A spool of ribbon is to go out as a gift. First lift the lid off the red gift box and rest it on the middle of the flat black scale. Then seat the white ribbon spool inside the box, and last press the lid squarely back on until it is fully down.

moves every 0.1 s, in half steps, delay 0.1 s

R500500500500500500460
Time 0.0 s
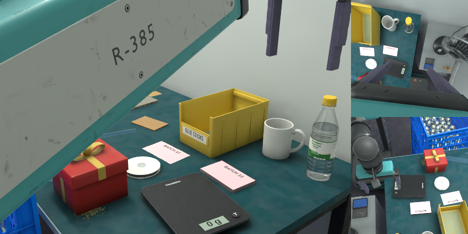C522 R561549440500600500561500421128e547485420

R486504502500500500460
R464508504500500500460
R437516509500498500500
R413522511500498500460
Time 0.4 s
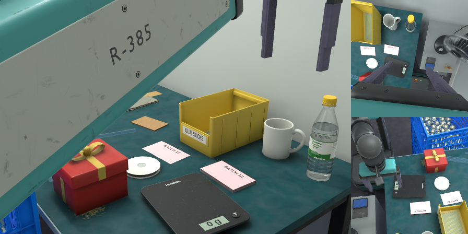C522 R556550441500600500561500421107e544486420

R399524513500498500460
R391524514500498500464
R391526514500496502500
R391526514
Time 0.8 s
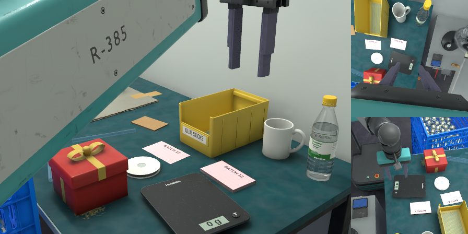C522 R534555444501600500563500422054e525490422

R391526514500498500500
R391526514500496500500
R391526514
R393526514500496502500
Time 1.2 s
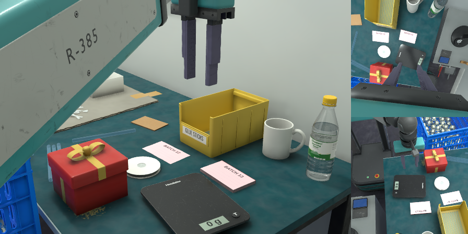C522 R510561447501600500565499424052e505496424

R391526514
R391526514500498502500
R393528514500496502500
R395532514
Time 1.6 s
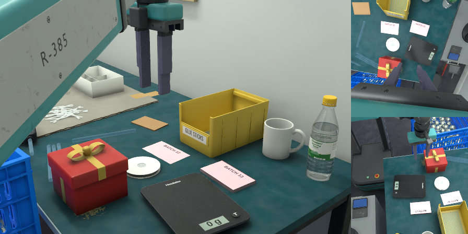C522 R487567450500600500566500425052e484501426

R395538514500496500500
R397546513
R407558512500498502500
R416568510500498502500
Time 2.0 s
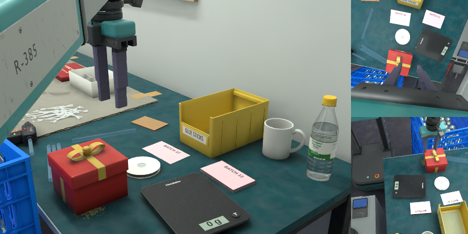C522 R465576453501600500568499427052e465508428

R439576508
R463576506500498502500
R484562503500498502500
R496544499
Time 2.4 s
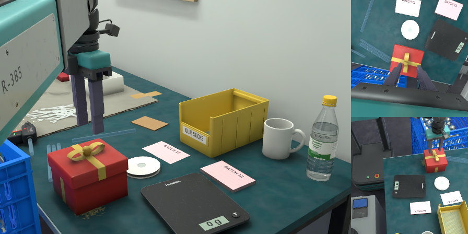C522 R453592455500600500569500428052e453521430

R500526500
hold
hold
hold
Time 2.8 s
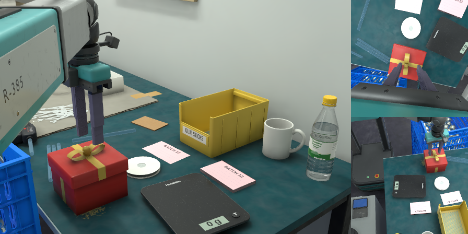C522 R453597455500600500569500428052e453527430

R489510506
R480524512
R483534509
R494538503
R498534500
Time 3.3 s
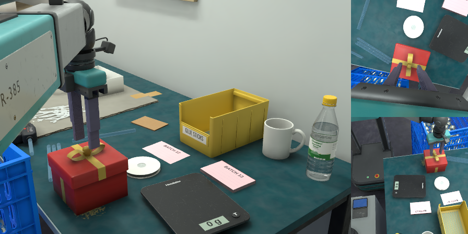C522 R450601456500600500569500428052e451531431

R500528500
R500516500
hold
R500500500
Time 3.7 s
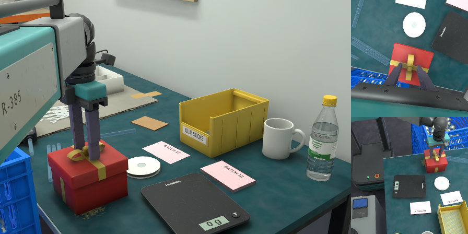C522 R450607456500600500569500428052e451536431

R500500500500498500461
hold
hold
hold
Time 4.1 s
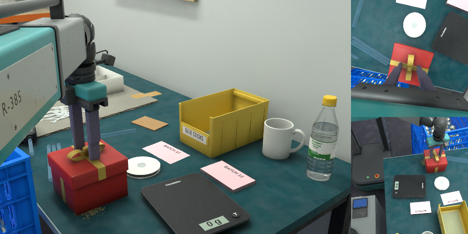C522 R450607456500600500570500428040e451536431

hold
hold
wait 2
R500492500
R500484500
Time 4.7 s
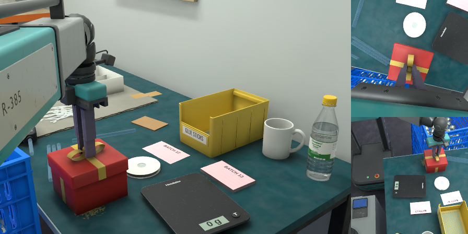C522 R450607456500600500570500428017e451536431

R500480500
R500480500
R500480500
R500480500
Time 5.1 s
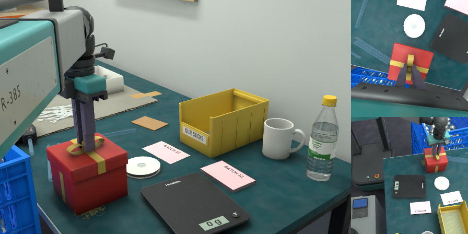C522 R450603456500600500570500428017e450533431

R500478500
R500478500
R500486500
hold
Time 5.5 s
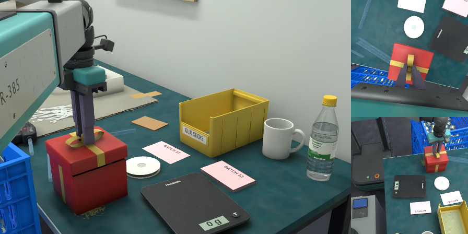C522 R450598456500600500570500428017e450529431

hold
R512486498
R525472494500502500500
R553472487500504500500
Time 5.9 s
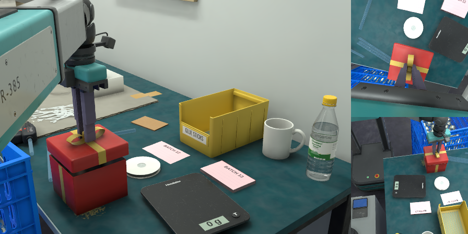C522 R451596456500600500570500428017e451527431

R578482483500506500500
R592492481500506500500
R598498480500506498500
R600500477500508498500
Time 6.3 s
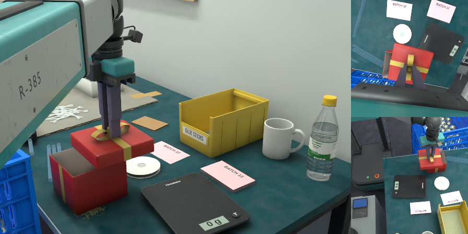C522 R468593452499600500567500425017e464524428

R600500477500508500500
R600500479500508500500
R600502479500508498500
R596516478500508498500
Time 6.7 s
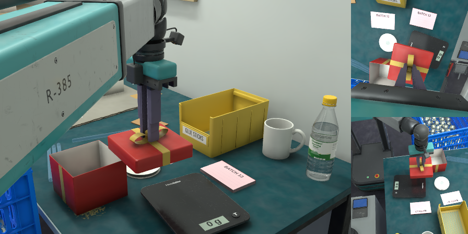C522 R489593447499600500562501422017e482524423

R588534479500508498500
R568558485500508498500
R549574492500506498500
R528576495500504500500
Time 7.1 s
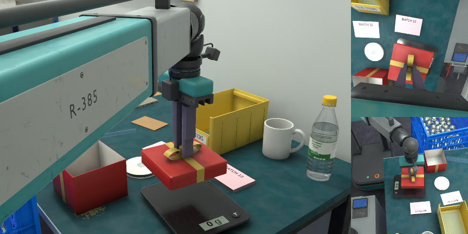C522 R506603443500600500558500418017e498530420

R514566498500504500500
R504546499
R500530500
R500514500
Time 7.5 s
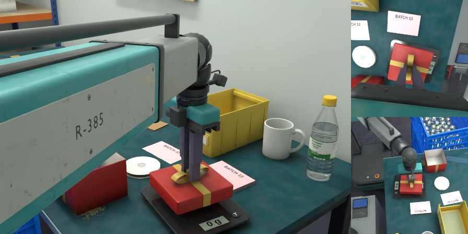C522 R509615443500600500556500417017e501542420

hold
hold
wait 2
R500510500
R500520500
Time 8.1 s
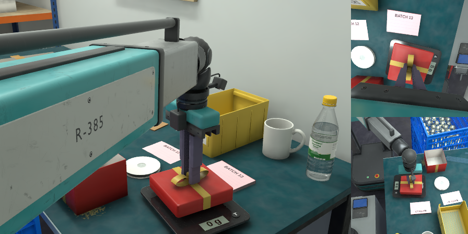C522 R509616443500600500556500417017e501544419

R500520500
R500514500500500500533
hold
hold
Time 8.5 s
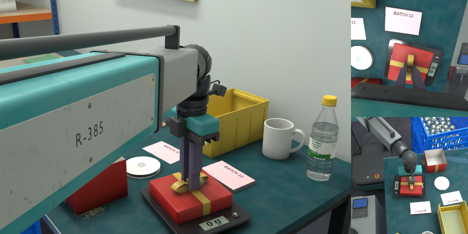C522 R509620443500600500556500417017e501547420

hold
hold
hold
hold
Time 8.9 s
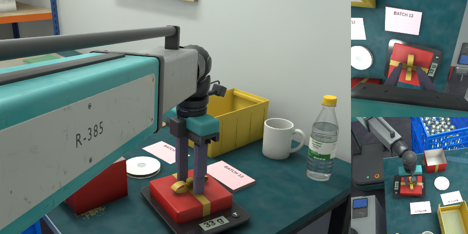C522 R509620443500600500556500417050e501547420

hold
R500478500
R499456504500500500540
R482444523500508500540
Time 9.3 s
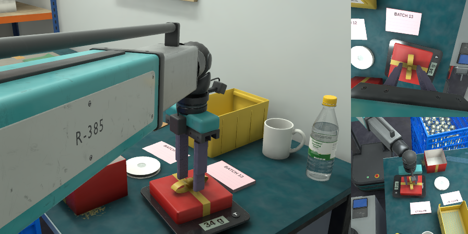C522 R509617443500600500556500417050e501546420

R463446547500518500540
R450466567500526500540
R446486576500534500540
R446498576500538500524
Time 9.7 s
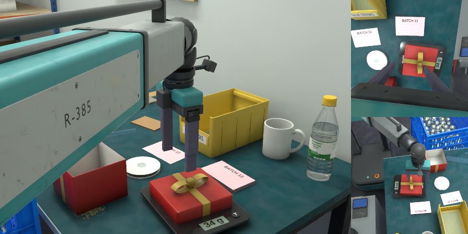C522 R501608454500600500543500410110e495537428

R447500572500538500500
R447500570502536500500
R447502570502536502500
R447510572502536502500
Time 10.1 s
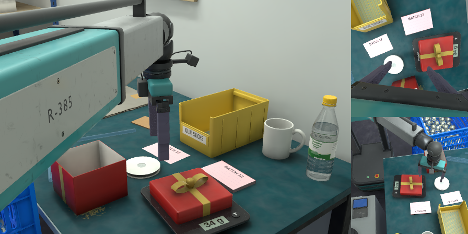C522 R489608469501600500516500401124e486537443

R449522571500536500500
R459542556500532500500
R472556537502524500500
R485550519502512502500
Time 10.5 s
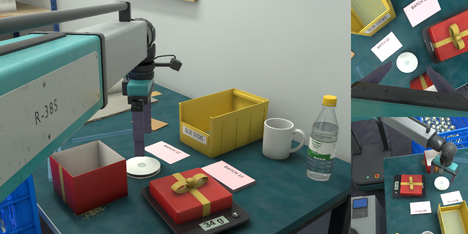C522 R480615483501600499491499400124e477541458

R495534507
R500518500
R502504500500500500500
hold
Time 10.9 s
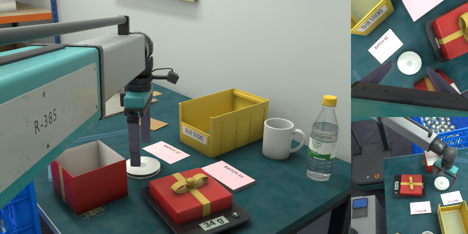C522 R478621484500600500488500401124e475548460

hold
R500516500
R500532500
R500542500
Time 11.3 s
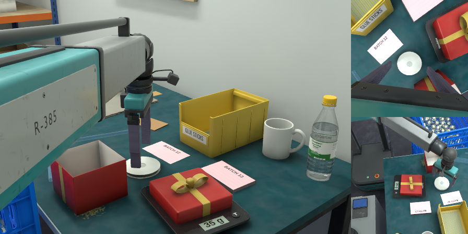C522 R478623484500600500488500401124e476549460

R500544500
R500536500
R500522500
R500512500
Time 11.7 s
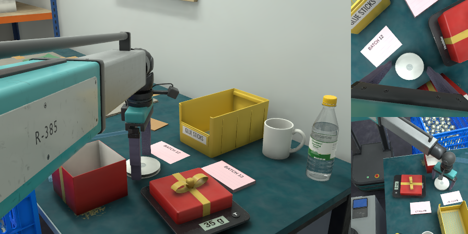C522 R478631484500600500488500401124e475557460

hold
hold
R500498500500500500471
hold
hold
